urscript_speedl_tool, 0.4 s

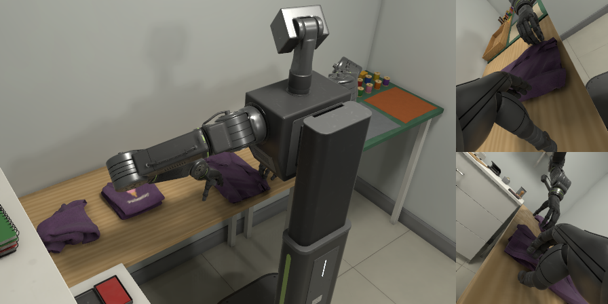R 194 1155 1421, -39 89 -25, -75 -46 -48, 30, tips 12 18 104, 17 61 105, 3 61 105, -11 61 102, -24 63 92. L -17 1122 1296, 0 100 0, -56 0 -83, 81, tips 13 11 103, 18 -89 104, 4 -90 105, -10 -90 102, -24 -88 86. Base. Camera 1181, 2 59 81, 100 -3 0

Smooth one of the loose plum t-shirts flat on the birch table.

speedl(in_tool([-0.016, 0.031, 0.023, -0.05, 0.00, 0.00]), a=5) # right
rq_move(160) # right
set_thumb([0.000, 0.000, 0.000]) # right
set_index([0.000, 0.000, 0.000]) # right
set_middle([0.000, 0.000, 0.000]) # right
set_ring([0.000, 0.000, 0.000]) # right
set_little([0.000, 0.000, 0.000]) # right
speedl(in_tool([0.000, 0.000, 0.000, 0.00, 0.00, 0.00]), a=5) # left
rq_move(0) # left
set_thumb([0.000, 0.000, 0.000]) # left
set_index([0.000, 0.000, 0.000]) # left
set_middle([0.000, 0.000, 0.000]) # left
set_ring([0.000, 0.000, 0.000]) # left
set_little([0.000, 0.000, 0.000]) # left
set_base([0.000, 0.000, 0.000])
